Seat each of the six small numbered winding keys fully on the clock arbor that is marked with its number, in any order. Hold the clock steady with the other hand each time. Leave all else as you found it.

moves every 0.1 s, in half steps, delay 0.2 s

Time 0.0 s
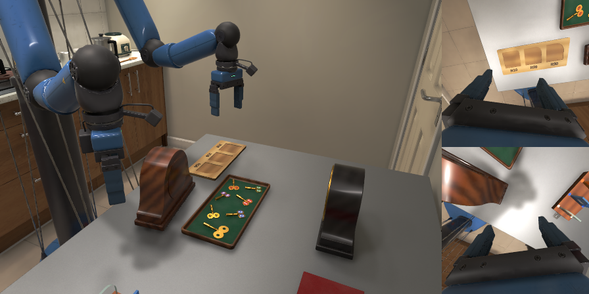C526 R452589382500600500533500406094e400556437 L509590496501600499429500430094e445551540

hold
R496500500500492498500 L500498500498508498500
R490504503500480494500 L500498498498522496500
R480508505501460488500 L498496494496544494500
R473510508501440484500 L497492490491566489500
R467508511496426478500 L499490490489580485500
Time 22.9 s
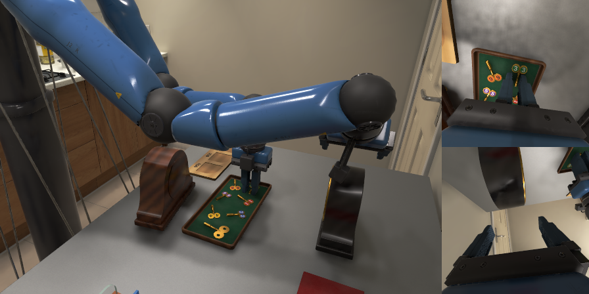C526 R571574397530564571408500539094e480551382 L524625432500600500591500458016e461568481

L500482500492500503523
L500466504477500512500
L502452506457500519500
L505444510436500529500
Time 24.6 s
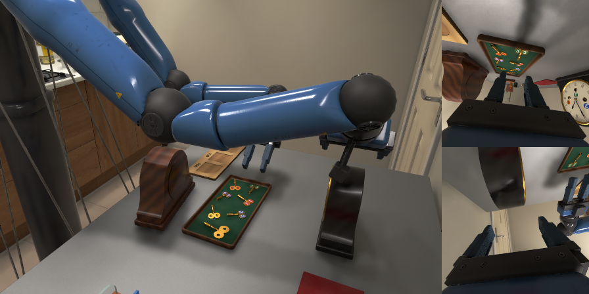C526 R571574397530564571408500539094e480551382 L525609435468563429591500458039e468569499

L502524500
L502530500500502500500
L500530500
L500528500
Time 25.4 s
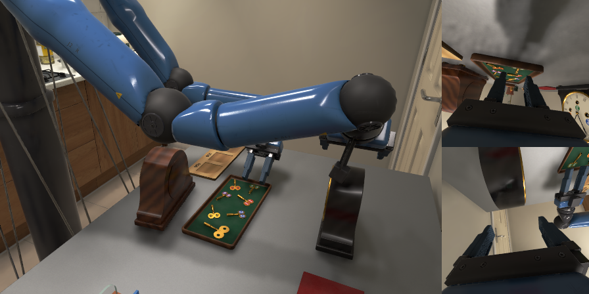C526 R571574397530564571408500539094e480551382 L526619435466563430590500457039e470567498

L502506500
L502502500
hold
hold
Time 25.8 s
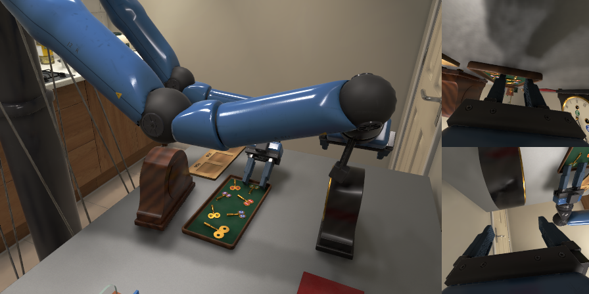C526 R571574397530564571408500539094e480551382 L526622435466563430590500457039e471566498

L498502500500500500489
hold
hold
hold
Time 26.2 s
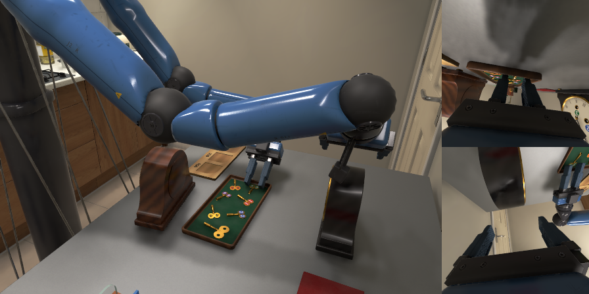C526 R571574397530564571408500539094e480551382 L526622435466563430590500457029e471566498

L498500500502500500494
L498490500
L498478500
L500470500
L500470500
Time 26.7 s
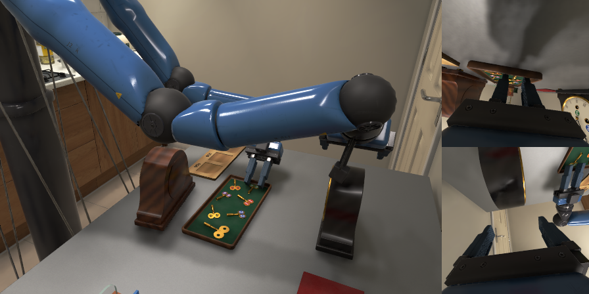C526 R571574397530564571408499539094e480551382 L526621435466563430590500457029e471567498

L500482500
hold
hold
R500508502 L504494494500492498490
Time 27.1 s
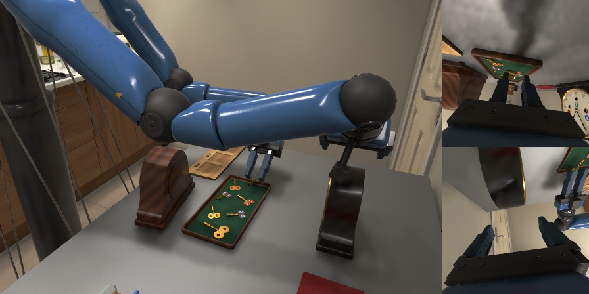C526 R571574397530564571408500539094e480551382 L526616435467563430590500457029e470567498

R500520504 L511486483502480496500
R500532506 L520478468505460492500
R503538508 L529470456507442487500
R502542506 L536470449509428485500
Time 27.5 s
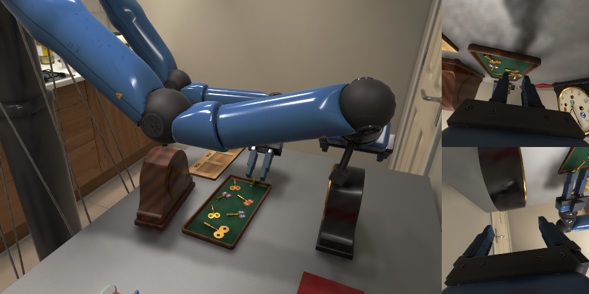C526 R572576397530564571408499539094e479552382 L527614433473564428593499464029e467569498

R500542502498498500500 L542472445511420483500
R500534500 L542480447511420483500
R500524500500500498466 L540486451509420483500
R500514500 L539492455509422481500
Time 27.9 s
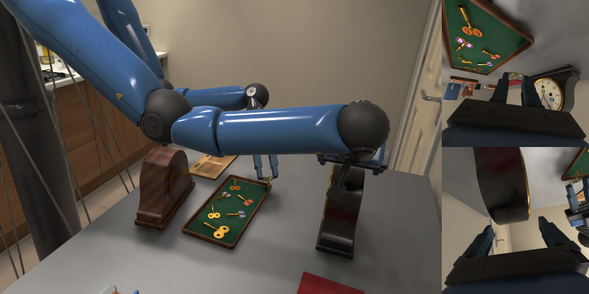C526 R572585399529565571408499538094e479552383 L535608423517570431598490514029e453576497

L537496457511426481500
L533502459511430483500
L529510464509432485500
L530512468507442487500
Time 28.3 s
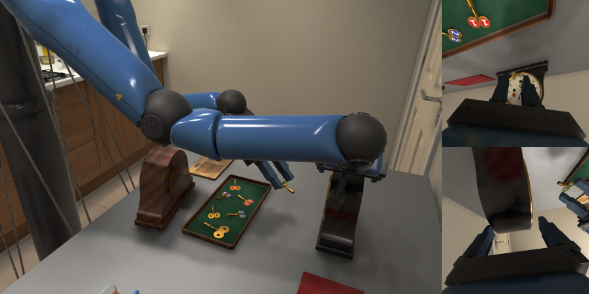C526 R572589399530564571408500538090e479553383 L544607412559569459573476564029e448576488

L532510472505460492500
L532506478504476496500
R498504500 L531502484502490498500
R498504500500500502490 L525498490
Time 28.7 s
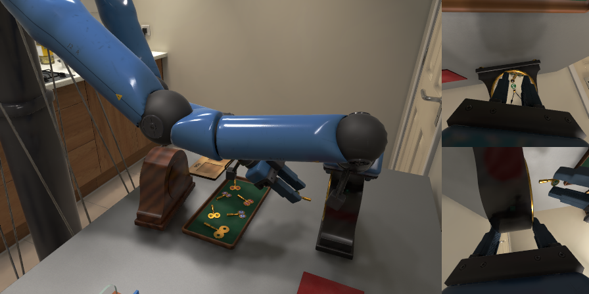C526 R572589399530564571408500539067e479553383 L551609405576564492537467587029e455566471

L516498495
L508500497
hold
hold
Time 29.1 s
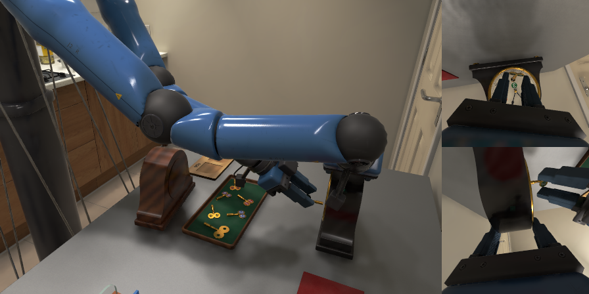C526 R572589399530564571408500539067e479552383 L556609402577563495533466588029e460559465

hold
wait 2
L502500498502498500500
L504500498502498498500
L506498496
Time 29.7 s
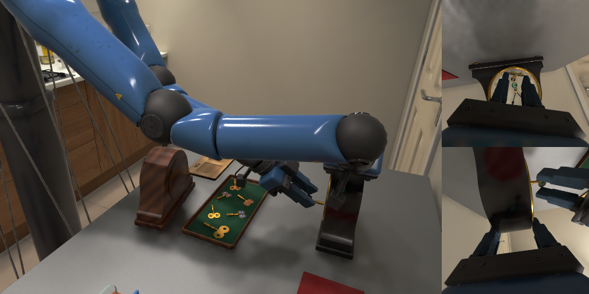C526 R572589399530564571408500539067e479552383 L557609402577563495533466588029e460559465

L506498496
L506498498
L506500498
hold
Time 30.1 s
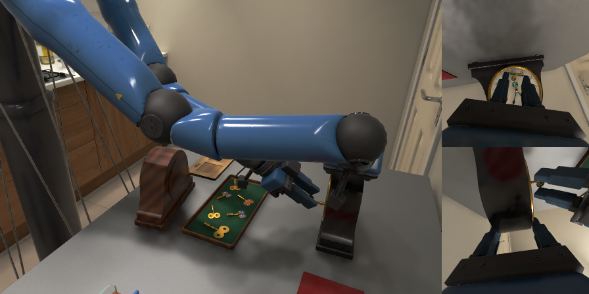C526 R572589399530564571408500539067e479552383 L558609401578563496532465588029e461557463

hold
hold
L502500500
L504500498
L506500498
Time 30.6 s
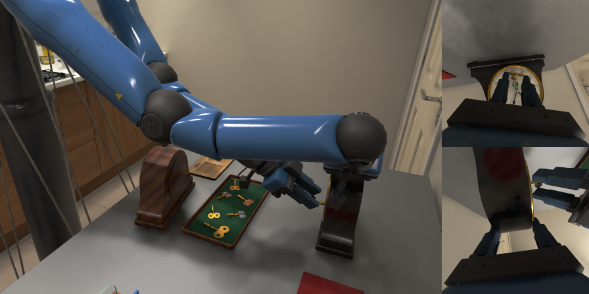C526 R572589399530564571408500539067e479552383 L558609401578563497532465588029e462556463

L508500497
L508500495
L508500495
L510498495
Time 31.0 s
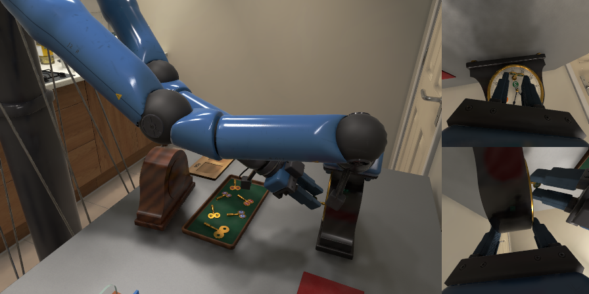C526 R572589399530564571408500539067e479552383 L559609401578563497532465588029e463554462

L512498495
hold
hold
hold
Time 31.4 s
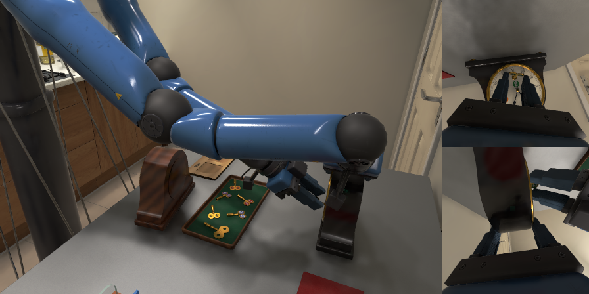C526 R572589399530564571408501539067e479552383 L561609400578563497532465588029e464552460

L502500498500500498510
L502500498500500498508
hold
hold
L496500502
